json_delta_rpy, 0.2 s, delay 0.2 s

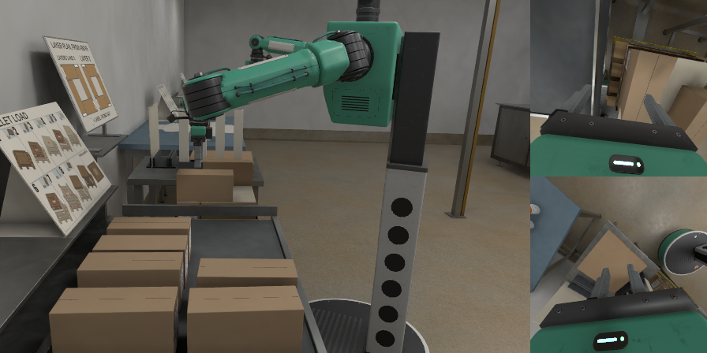R 656 -608 1158, 2 1 -100, -98 22 -1, 33. L 550 190 940, 0 0 -100, 42 -91 0, 99. Base. Camera -124 1448 1267, 31 -91 -26, -94 -34 4

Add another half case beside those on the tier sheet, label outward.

{"right": {"position": {"x": -0.1, "y": 0.3, "z": 0.2}}, "left": {"position": {"x": -8.6, "y": 54.5, "z": -2.9}, "rotation": {"roll": 0.2, "pitch": -0.5, "yaw": 0.5}}}
